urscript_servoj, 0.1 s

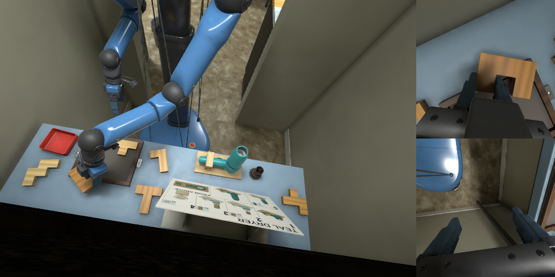R joints 4 -54 142 0 -68 77, 201 -222 25, 34 -2 -94, 93 16 33, 94. L joints -40 33 68 -1 -79 2, 570 -189 66, 31 -24 -92, -62 -79 0, 33. Torso joints 702. Base. Camera 723 173 834, -46 6 -89, -11 99 12
servoj([0.0664, -0.9388, 2.4780, 0.0071, -1.1942, 1.3456]) # right
rq_move(0) # right
servoj([-0.6959, 0.5799, 1.1954, -0.0163, -1.3725, 0.0316]) # left
rq_move(165) # left
set_torso([0.702])
set_base([0.000, 0.000, 0.0000])

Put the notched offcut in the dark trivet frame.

servoj([0.0673, -0.9387, 2.4777, 0.0071, -1.1939, 1.3448]) # right
servoj([-0.7102, 0.5338, 1.2729, 0.1053, -1.4174, -0.2725]) # left
rq_move(255) # left
set_base([0.000, 0.000, -0.0001])
